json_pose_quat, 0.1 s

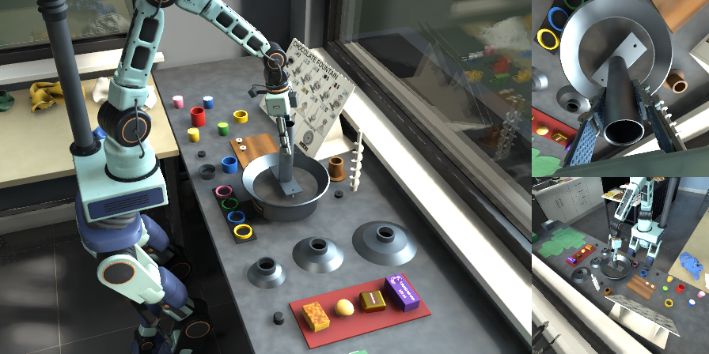R 483 -34 988, 14 -10 -99, 53 85 -1, 41. Base. Camera -76 -1336 1971, 28 74 -62, 94 -35 0
{"arm": {"position": [0.483, -0.034, 0.988], "rotation": [0.081, 0.276, 0.957, -0.028], "gripper": 0.041}, "base": [0.000, 0.000, 0.000]}

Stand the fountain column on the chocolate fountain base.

{"arm": {"position": [0.483, -0.034, 0.985], "gripper": 0.001}}
